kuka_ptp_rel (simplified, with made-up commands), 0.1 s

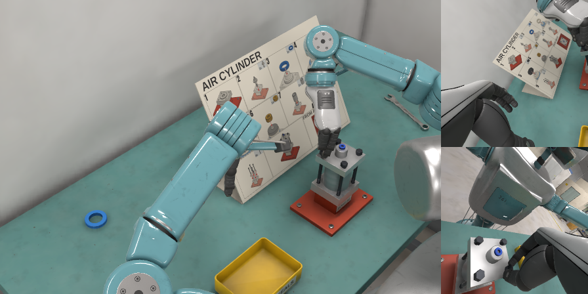R joints 118 11 -82 53 131 -112 -94, 534 -66 171, 1 1 -100, -86 50 0, 1, tips 15 36 123, 16 59 125, 7 45 62. L joints 129 52 -77 113 88 -87 47, 525 191 231, 0 0 -100, -96 27 0, 63, tips 15 -8 125, 21 -86 126, 4 -86 126. Torso joints 151. Base. Camera -159 618 1005, 64 -39 -66, -52 -85 0

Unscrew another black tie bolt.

R: PTP_REL {A1 0.07, A2 1.92, A3 -0.24, A4 2.74, A5 0.87, A6 2.96, A7 3.98}
R: GRIP(1.3)
R: SET_thumb({thumb_x 0.4, thumb_y -2.2, thumb_z 0.6})
R: SET_index({index_x -0.5, index_y 3.2, index_z 1.0})
L: PTP_REL {A1 0.07, A2 0.02, A3 0.04, A4 0.07, A5 0.05, A6 -0.06, A7 0.05}
L: GRIP(63.5)
